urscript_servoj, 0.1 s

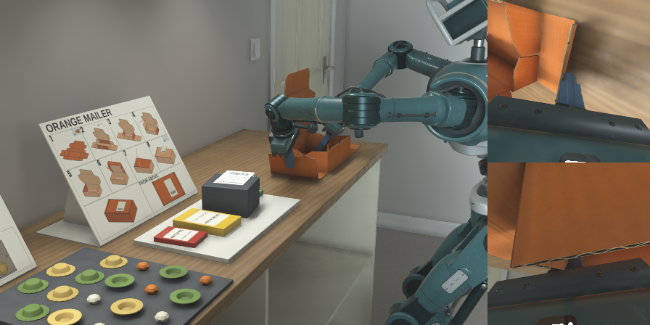R joints 107 29 -121 110 -120 61 -87, 521 -113 19, 54 -1 -84, 2 100 0, 3. L joints 99 57 -105 90 -59 68 -155, 498 238 54, 1 -48 -88, 0 88 -48, 0. Torso joints 357. Base. Camera -134 1888 548, 41 -87 -27, -90 -43 0
servoj([1.8676, 0.5136, -2.1205, 1.9168, -2.0866, 1.0587, -1.5177]) # right
rq_move(249) # right
servoj([1.7252, 0.9917, -1.8389, 1.5639, -1.0313, 1.1857, -2.7061]) # left
rq_move(255) # left
set_torso([0.357])
set_base([0.000, 0.000, 0.0000])

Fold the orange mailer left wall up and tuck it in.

servoj([1.8527, 0.5053, -2.1297, 1.9125, -2.1102, 1.0515, -1.5072]) # right
rq_move(255) # right
servoj([1.7294, 0.9485, -1.8649, 1.5714, -1.0911, 1.1784, -2.6558]) # left
